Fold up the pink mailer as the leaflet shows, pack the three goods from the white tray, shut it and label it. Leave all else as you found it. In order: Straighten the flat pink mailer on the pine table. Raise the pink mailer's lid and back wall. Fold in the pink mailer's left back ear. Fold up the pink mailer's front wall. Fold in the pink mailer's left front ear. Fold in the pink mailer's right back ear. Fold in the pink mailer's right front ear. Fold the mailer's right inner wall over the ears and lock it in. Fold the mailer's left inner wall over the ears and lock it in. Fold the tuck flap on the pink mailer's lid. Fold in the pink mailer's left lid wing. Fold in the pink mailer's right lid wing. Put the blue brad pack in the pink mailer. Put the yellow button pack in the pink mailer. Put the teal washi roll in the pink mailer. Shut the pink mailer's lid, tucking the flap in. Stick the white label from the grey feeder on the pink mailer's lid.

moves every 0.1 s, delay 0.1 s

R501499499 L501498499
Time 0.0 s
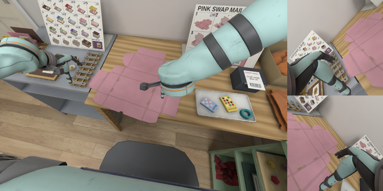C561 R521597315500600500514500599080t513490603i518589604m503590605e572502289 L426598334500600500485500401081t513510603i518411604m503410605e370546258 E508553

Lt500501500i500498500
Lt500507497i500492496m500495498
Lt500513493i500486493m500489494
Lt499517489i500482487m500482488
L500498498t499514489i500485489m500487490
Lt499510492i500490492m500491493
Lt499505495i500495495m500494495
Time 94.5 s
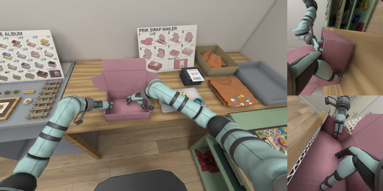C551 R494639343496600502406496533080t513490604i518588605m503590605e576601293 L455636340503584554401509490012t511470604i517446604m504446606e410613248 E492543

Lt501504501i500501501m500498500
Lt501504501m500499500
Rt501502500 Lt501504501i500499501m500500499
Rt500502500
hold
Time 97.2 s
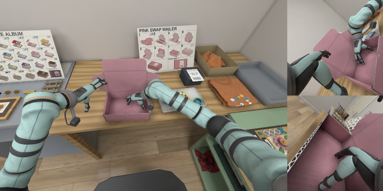C551 R494640344496600502406496534080t515489603i518587605m503588605e576601293 L456598329514590542457544421081t513531589i518390590m504390591e410615245 E492543

L517474510512486496500e535511510
L517475512511486495500
L517477513512486495500
L517481515512486496500e523502512
L517484517512486495500e510497515
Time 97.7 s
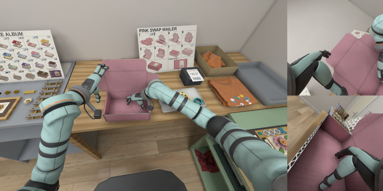C551 R494640344496600502406496533080t515489603i518588605m503588605e576601293 L464586335509578561481562424081t513531589i518390590m504390591e426619250 E492543

L515491521513487495500e506496512
L514497524514489497500e503495510
L512501530516491499500e497493512
L510505534517494500500e500494511
L512511526514496501500e506498505
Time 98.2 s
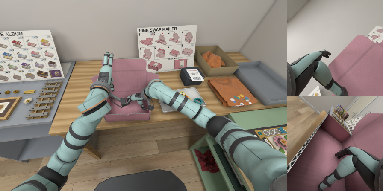C551 R494640344496600502406496533080t515489603i518588605m503589605e576601293 L472581350497557582502582443081t513531589i518390590m504390591e430616258 E492543

L514514515510498501500e506500502
L509509506e502500501
Le499499501
hold
hold
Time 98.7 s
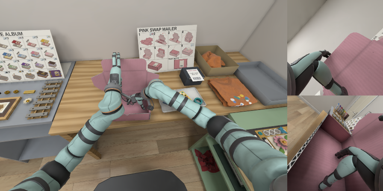C551 R494640344496600502406496533080t515489603i518588605m503589605e576601293 L476586356495547588503588453081t513531589i518390590m504390591e431616258 E492543

hold
L500500500
L499506501501500500500
L498511500502501500500
L499509491504501500500
L501506483505500500500
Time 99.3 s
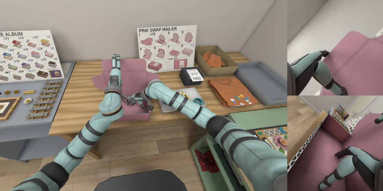C551 R494640344496600502406496533080t515489603i518588605m503589605e576601293 L476588356495546589503589454081t513531589i518389589m504390591e430617257 E492543

L502506483504500501500
L501507486504500501500i499504503
R502506500 L501508489504500500500i500506505
L501509492503500500500i500508506e496503491
L500511494503500500500i500509507
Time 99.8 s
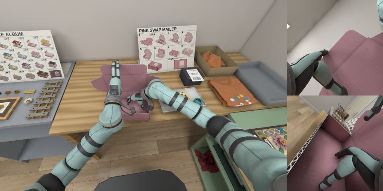C551 R494640344496600502406496533080t514489603i518588605m503589605e576601294 L476591348495538592502593462081t513531589i518385585m504389590e429620249 E492543

L500512495i499511509m500501501
L500514495501500501500i499513510
L500516495i499515512m499503503
Rt499501500 L500517497i499517513m499504504
L501516498497500500500i499518513m499504503
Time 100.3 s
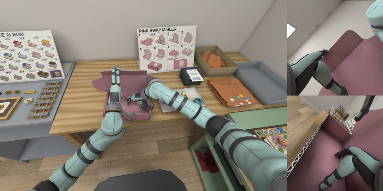C551 R494640345496600502406496533080t514490603i518588605m503589605e576601294 L476595344495533594502595467081t513531589i518384584m504387589e427622245 E492543

L501515497493500500500m500501500
L500515496488499499500
L500512496484499499500
L500508497482500499500i500504503e505501500
L500505498481500499500i500503502m500499500e505500505
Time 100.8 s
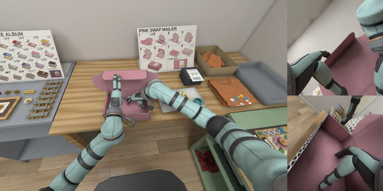C551 R494640344496600502406496533080t515489603i518588605m503589605e576601294 L477603341495547588503588453081t513531589i518396594m503390591e429623240 E492543

L500504500481500499500i500502501e504498511
L501503502481500499500i499502501e503495517
L500502504481500499500i499502501e503493521
L500502509483500499500i500502501e502491524
L500504514486500499500i500501501e499489526
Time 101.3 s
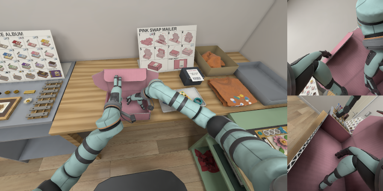C551 R494640344496600502406496533080t515489603i518588605m503589605e576601294 L477606340496574568504568427081t513531589i518393592m503389591e431622247 E492543

L500506517491500499500i500501500e494489523
L499507516i500501500e494492516
L501500500i500501500m501502501e499499503
L502491483m501503501e503504492
L502485475499500500500i500499500m501504502
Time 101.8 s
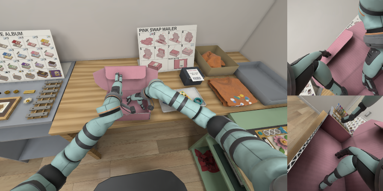C551 R494640344496600502406496533080t515489603i518588605m504589605e576601293 L476608345497582557504557418081t513531589i518392591m503387590e429617255 E492543

L499484474498500500500
L493484476496500500500i500499500m500502501e500503493
L486486477495500499500e496502493
L476492474495500499500i500500499e491505484
L470498472496499500500m499500500e486506476
